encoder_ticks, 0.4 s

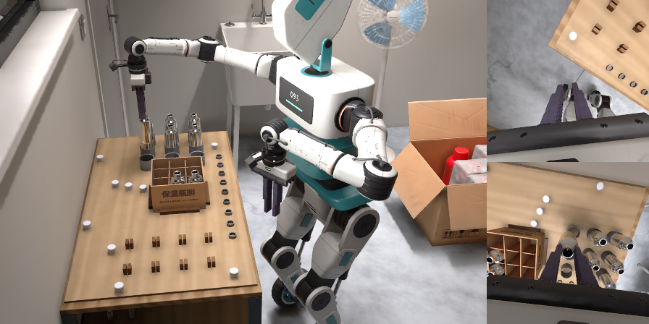R joints 100 56 -86 67 90 -104 31, 527 -449 261, 0 0 -100, -34 -94 0, 27. L joints 90 60 -79 125 96 -99 86, 363 239 207, 0 0 -100, 36 -93 0, 20. Torso joints 350. Base. Camera 1030 1347 1145, -39 -76 -51, -89 46 0
3185,2681,1072,2806,3076,867,2403,27,3072,2732,1144,3470,3142,927,3029,20,350,0,0,2048

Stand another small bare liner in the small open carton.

3189,2590,1094,2855,3099,847,2547,23,3071,2733,1143,3471,3141,928,3029,20,351,0,0,2048
